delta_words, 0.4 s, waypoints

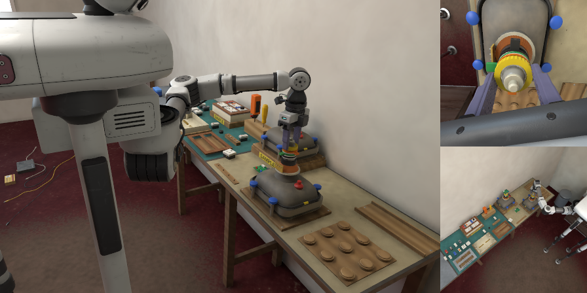R 251 446 974, 0 100 0, 73 0 68, 49. Base. Camera 1470, 1 43 90, 100 -2 0

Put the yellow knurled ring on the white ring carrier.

R left 1 down 1 away 1 cw 52 close 10 B500500500
